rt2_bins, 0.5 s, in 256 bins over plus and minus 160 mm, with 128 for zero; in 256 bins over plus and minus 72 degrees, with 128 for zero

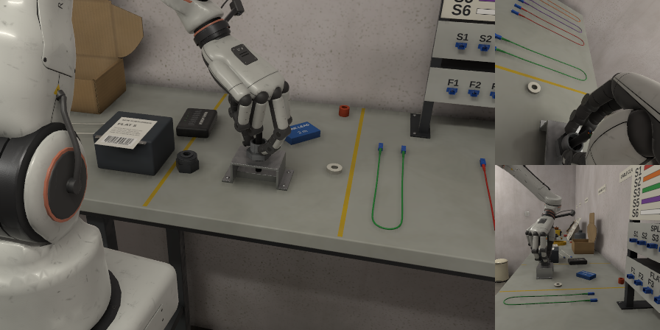R 548 -92 939, 1 -1 -100, -32 -95 1, 21, tips 20 45 176, 34 87 178, 9 88 177, -14 59 81, -31 59 72. Camera -302 -379 1418, 81 29 -51, 34 -94 0

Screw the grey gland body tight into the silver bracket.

0 128 128 128 129 128 30 244 128 127 129 128 129 128 128 129 129 128 129 127 128 128 128
